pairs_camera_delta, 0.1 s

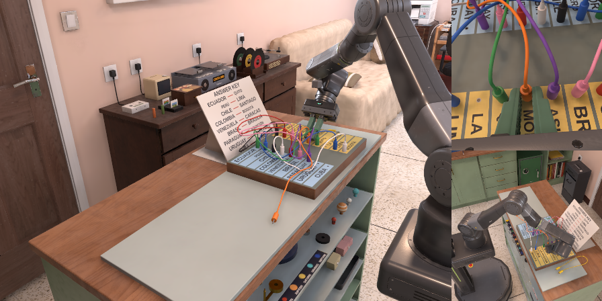R 276 -48 1238, -40 89 -21, -79 -23 56, 12. Base. Camera 562, -4 -90 -43

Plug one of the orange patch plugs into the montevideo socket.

position x=+0 y=+0 z=+0 rotation rx=+0.2 ry=+0.0 rz=-0.1 grip=+15 | base forward=+0 left=+0 turn_left=+0.0
